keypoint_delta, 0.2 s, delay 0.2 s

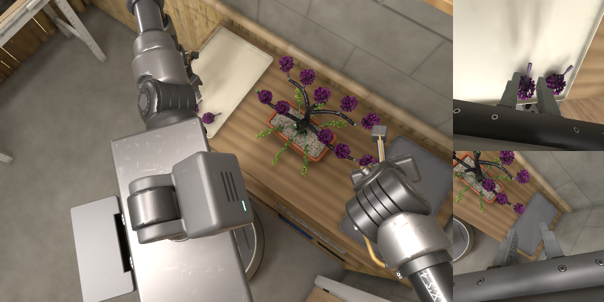R 310 690 166, 38 84 40, 86 -48 18, 36. L -168 1164 578, 21 96 -19, 73 -28 -62, 27. Base. Camera 1983, -4 96 28, 100 4 0

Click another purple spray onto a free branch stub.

R500500500 L506526493501501501501501501 B500500500
